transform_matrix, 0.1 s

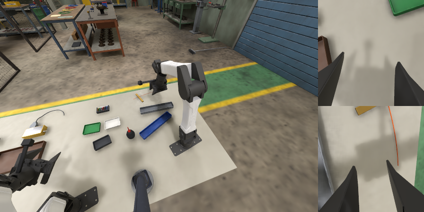R 467 -274 100, 33 3 -94, 94 -7 33, 44. L 296 330 120, 69 -15 -71, -55 -74 -38, 75. Camera -92 -37 642, 57 -31 -76, -47 -88 0
right matrix: 0.059 0.942 0.331 0.467 0.997 -0.074 0.032 -0.274 0.054 0.328 -0.943 0.100; gripper: 0.044
left matrix: 0.469 -0.554 0.688 0.296 -0.654 -0.741 -0.152 0.330 0.594 -0.378 -0.710 0.120; gripper: 0.075

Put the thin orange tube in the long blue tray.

right matrix: 0.020 0.961 0.276 0.505 0.999 -0.010 -0.038 -0.259 -0.034 0.277 -0.960 0.089
